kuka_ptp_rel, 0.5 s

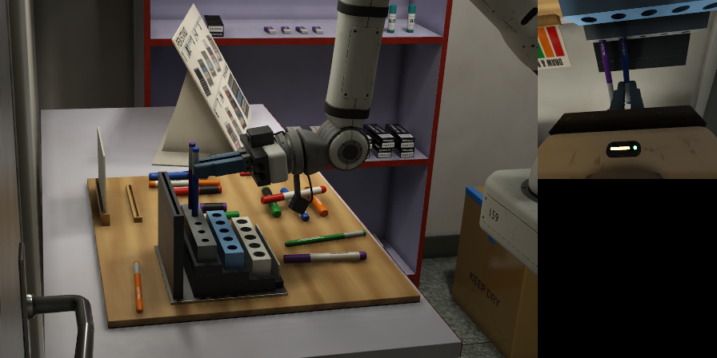R joints 19 43 133 -18 -78 1, 626 -126 171, 99 -2 -14, 2 100 0, 9. Torso joints 554. Base. Camera 865 1089 630, -26 -90 -36, -97 26 4

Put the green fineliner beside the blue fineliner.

PTP_REL {A1 0.01, A2 0.29, A3 -0.13, A4 0.01, A5 -0.16, A6 -0.07}
GRIP(24.1)
